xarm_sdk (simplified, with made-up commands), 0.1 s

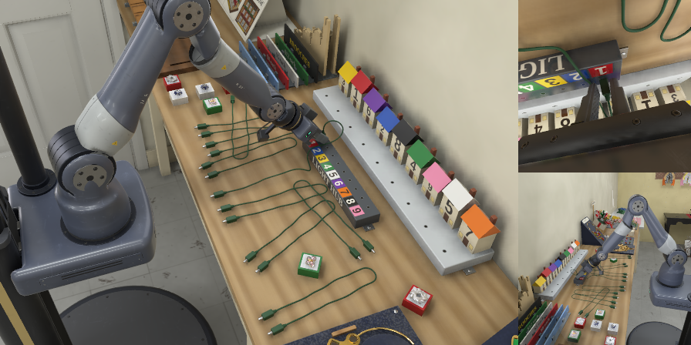R 629 84 900, 69 10 -72, -15 99 0, 19. Base. Camera 117 -913 1848, 24 68 -70, 94 -33 0
arm.set_servo_cartesian([628.8, 84.2, 900.1, 179.8, 44.0, -171.7])
arm.set_gripper_position(145)
base.move(0.0, 0.0, 0.0)

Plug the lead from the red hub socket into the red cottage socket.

arm.set_servo_cartesian([623.2, 83.0, 912.0, 179.6, 43.5, -171.9])
base.move(-0.1, 0.0, 0.0)
